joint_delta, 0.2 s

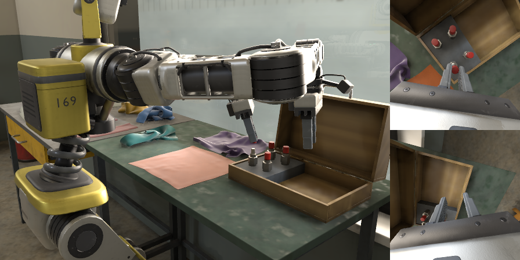R joints 114 76 -109 107 -89 93 -86, 400 -396 928, 3 -8 -100, -90 -44 1, 39. L joints 86 -13 -87 73 75 -78 37, 418 -196 888, 20 -23 -95, -76 -65 0, 16. Torso joints 340. Base. Camera -343 -896 1207, 59 76 -28, 78 -62 -1

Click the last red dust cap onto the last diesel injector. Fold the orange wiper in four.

L494500495499495505500484 B500500500
